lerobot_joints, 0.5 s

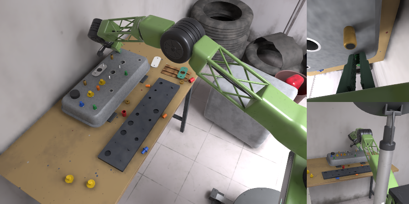R joints 7 67 47 -34 67 -83, 1144 -255 89, 0 -52 -86, 100 -1 0, 10. Torso joints 623. Camera 459 569 933, 31 -55 -77, -87 -49 0
{"j1.pos": 6.9, "j2.pos": 66.7, "j3.pos": 46.5, "j4.pos": -33.8, "j5.pos": 67.0, "j6.pos": -82.8, "grip.pos": 10, "t1.pos": 623.0}

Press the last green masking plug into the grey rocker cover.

{"j1.pos": 6.9, "j2.pos": 66.9, "j3.pos": 46.3, "j4.pos": -33.4, "j5.pos": 67.2, "j6.pos": -83.1, "grip.pos": 20, "t1.pos": 623.3}
